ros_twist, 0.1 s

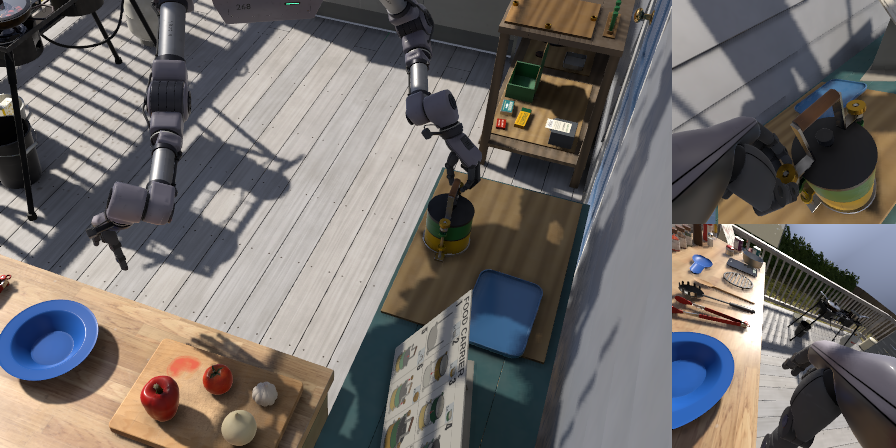R 576 -420 261, 13 -3 -99, -84 -53 -9, 96, tips 15 -12 123, 26 105 124, 5 106 125, -16 106 122, -40 102 103. L 342 472 151, 12 -11 -99, -69 -72 0, 20, tips 16 -30 124, 22 -66 125, 5 -65 125, -12 -42 56, -28 -40 51. Base. Camera 1771 -82 1500, -70 11 -71, 14 99 1

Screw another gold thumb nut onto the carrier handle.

right_twist: {linear: {x: 0.000, y: 0.000, z: 0.000}, angular: {x: 0.00, y: 0.00, z: 0.00}}
right_gripper: {position: 0.096}
right_thumb: {thumb_x: 0.000, thumb_y: 0.000, thumb_z: 0.000}
right_index: {index_x: 0.000, index_y: 0.000, index_z: 0.000}
right_middle: {middle_x: 0.000, middle_y: 0.000, middle_z: 0.000}
right_ring: {ring_x: 0.000, ring_y: 0.000, ring_z: 0.000}
right_little: {little_x: 0.000, little_y: 0.000, little_z: 0.000}
left_twist: {linear: {x: -0.005, y: -0.003, z: 0.000}, angular: {x: 0.03, y: -0.03, z: -1.40}}
left_gripper: {position: 0.005}
left_thumb: {thumb_x: 0.000, thumb_y: 0.029, thumb_z: 0.010}
left_index: {index_x: 0.000, index_y: -0.020, index_z: 0.006}
left_middle: {middle_x: 0.000, middle_y: -0.016, middle_z: 0.006}
left_ring: {ring_x: 0.000, ring_y: 0.000, ring_z: 0.000}
left_little: {little_x: 0.000, little_y: 0.000, little_z: 0.000}
cmd_vel: {linear: {x: 0.000, y: 0.000}, angular: {z: 0.00}}
